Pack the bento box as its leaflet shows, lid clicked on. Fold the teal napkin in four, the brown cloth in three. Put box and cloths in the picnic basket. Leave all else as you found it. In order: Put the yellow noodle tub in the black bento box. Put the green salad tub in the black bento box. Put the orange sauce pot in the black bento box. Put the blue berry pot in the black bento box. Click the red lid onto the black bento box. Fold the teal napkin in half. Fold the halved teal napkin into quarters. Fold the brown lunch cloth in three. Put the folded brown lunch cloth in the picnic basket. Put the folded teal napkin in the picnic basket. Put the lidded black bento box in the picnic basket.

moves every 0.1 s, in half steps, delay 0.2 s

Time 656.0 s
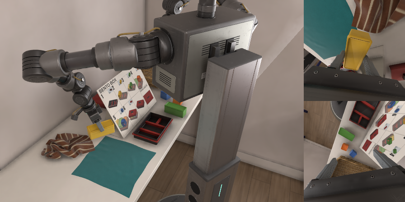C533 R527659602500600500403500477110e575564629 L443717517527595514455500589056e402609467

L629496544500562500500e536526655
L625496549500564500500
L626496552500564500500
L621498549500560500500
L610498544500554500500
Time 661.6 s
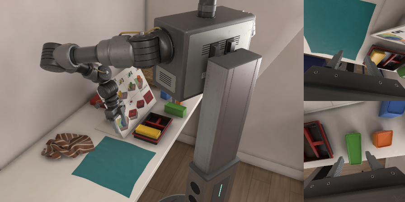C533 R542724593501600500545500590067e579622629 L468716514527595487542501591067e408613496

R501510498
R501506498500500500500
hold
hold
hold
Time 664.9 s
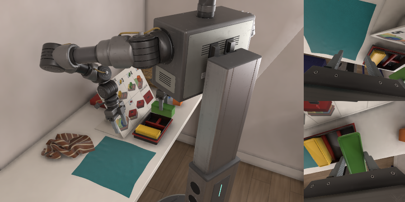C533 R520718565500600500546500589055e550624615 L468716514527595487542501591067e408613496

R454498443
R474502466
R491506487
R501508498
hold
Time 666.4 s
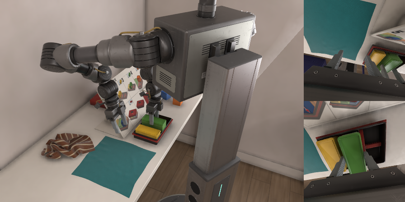C533 R508731550501600500543500590055e536633597 L468716514527595487542501591067e408613496

R500514500
R500504500
hold
hold
R500500500500500500511
hold
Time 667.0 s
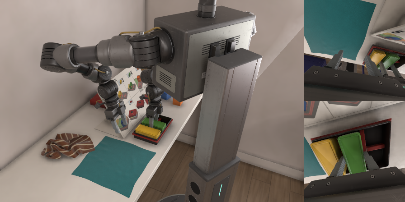C533 R508735550500600500543500590055e537636595 L468716514527595487542501591067e408613496

hold
hold
R502496501
R505478504
R510458516
R527452548
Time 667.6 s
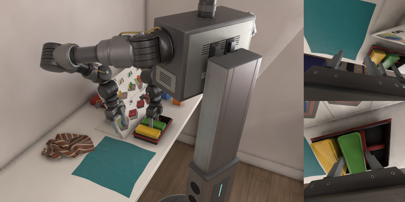C533 R509735550500600500543500590066e537636596 L468716514527595487542501591067e408613496

R546464581
R561480607498498499500
R566492619
R569498622500496500500
R567498621e596466573
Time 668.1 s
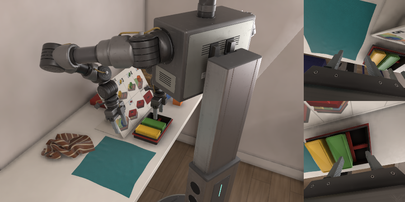C533 R517726566500600500542500591066e550628613 L468716514527595487542500591067e408613496

R568498620
R568498620500498500500
R568498620
R567500621500496500500
R565500612
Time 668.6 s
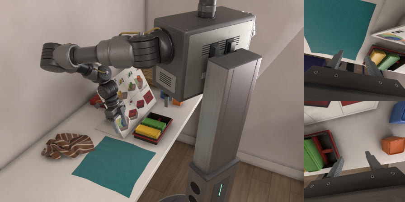C533 R534726595500600500540500592066e575620628 L468716514527595487542500591067e408613496

R557498601
R541498574e549476514
R528500550
R512502526
R505506509
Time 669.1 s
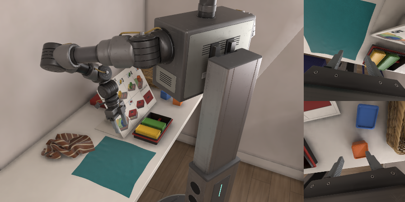C533 R547726617500600499539501592066e590615633 L468715515527595487542501591067e408613496

R500506500
R501506498
hold
hold
hold
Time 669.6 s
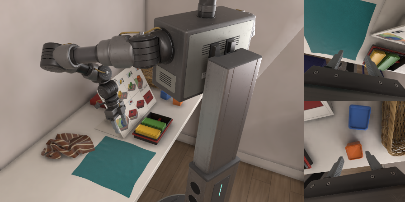C533 R548727620500600500539500592066e591615633 L468716514527595487542501591067e408613496

R499518502500500500508
R498536504500502500500
R499548502
R499542502500502500500
R500528500
hold
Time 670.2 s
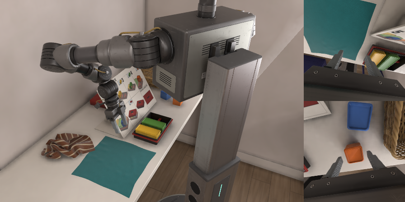C533 R548733621500600500540500592074e590620631 L468715514527595487542501591067e408613496

R498500499502500501500
R500498500
hold
hold
hold
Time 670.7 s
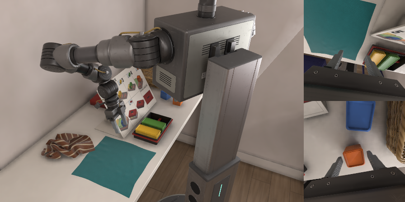C533 R548736621500600500540500592074e589621631 L468716514527595487542501591067e408613496

R500500500500500500476
hold
hold
hold
hold
hold
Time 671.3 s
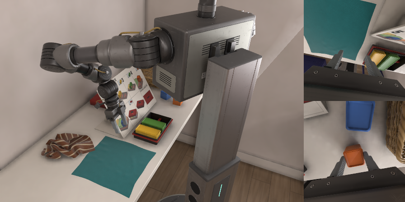C533 R548736621500600500540500592054e589621631 L468715514527595487542501591067e408613496

R501492498
R501474498
R498446499
R495418497
R480414476
R455430444
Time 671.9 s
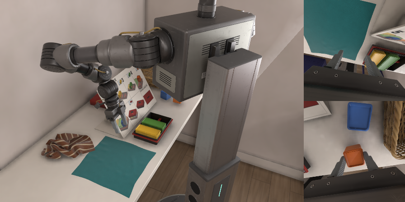C533 R548727621500600500540500592053e591616633 L468716515527595487542501591067e408613496

R434460414498502499500e419488489
R418482401
R418496396
R417500393500502500500
R419500394
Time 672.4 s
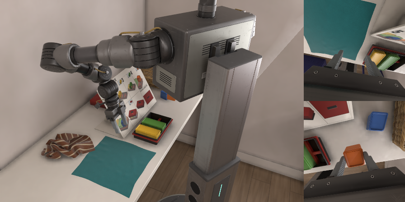C533 R535717605500600500541500591053e579612632 L468716514527595487542501591067e408613496

R419498394500502500500
R421500400
R427500409500502500500
R443500427e426506446
R459498446e447504458
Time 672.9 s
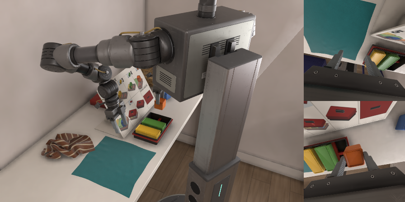C533 R514718578500600500542500591054e550619617 L468716514527595487542501591067e408613496

R477500469e470502475
R491504487
R498506499
R502506501
hold
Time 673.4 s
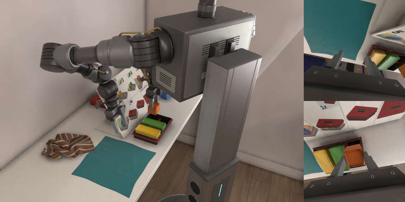C533 R508718570500600500543500590054e542620611 L468715514527595487542501591067e408613496

R500500500
hold
hold
R500516500
R500534500
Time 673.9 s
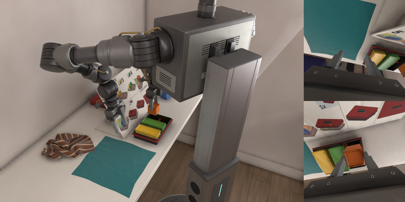C533 R508719570500600500543500590053e542620611 L468716514527595487542501591067e408613496

R500550500
R500554500
R500550500
R500542500
R500532500
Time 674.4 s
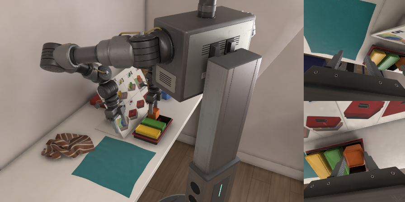C533 R508730570501600500543500590053e543628608 L468716514527595487542501591067e408613496

R500526500
R501514498
hold
hold
R500502500500500500513
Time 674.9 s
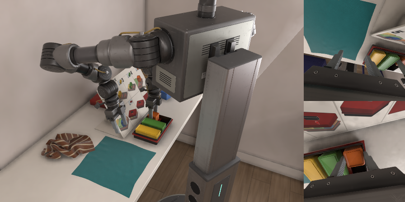C533 R508735570500600500543500590054e543631606 L468716514527595487542501591067e408613496

hold
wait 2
R500494500
R504474506
R506456520500502500500
R519452555500506500500
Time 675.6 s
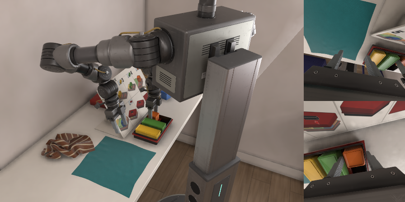C533 R508735570500600500543500590067e543631606 L468716514527595487542501591067e408613496

R532464592500512500500
R540480622500516500500
R544492635500518500500e575466561
R546498638498518499500
R544498635500518500500
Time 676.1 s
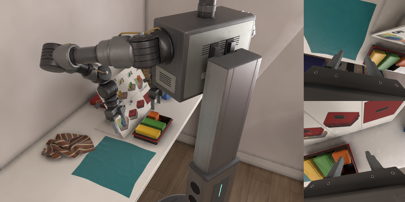C533 R514726589500600500550500587067e556622620 L468716514527595487542501591067e408613496

R544498635500518500500
R544498633500516500500
R542498628500516500500
R538500612500514500500
R529498586502512501500
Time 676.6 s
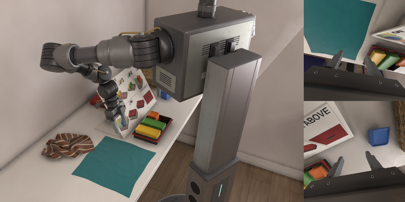C533 R523726618500600500561500579067e570618628 L468715514527595487542501591067e408613496

R519500559502508501500
R509502528
R502506510
R500506500
hold
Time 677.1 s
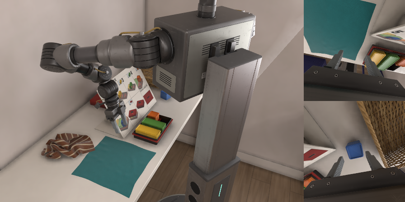C533 R530726637500600500568500574067e576617630 L468715514527595487542501591067e408613496

R501502498
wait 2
R500500500
hold
R499510502500498500508
R498528504500496500500
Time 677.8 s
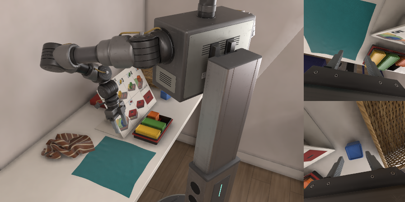C533 R530727637500600500568500574067e576617630 L468715514527595487542501591067e408613496

R498542504500494500500
R499546502
R500534500
R500518500
R500504500
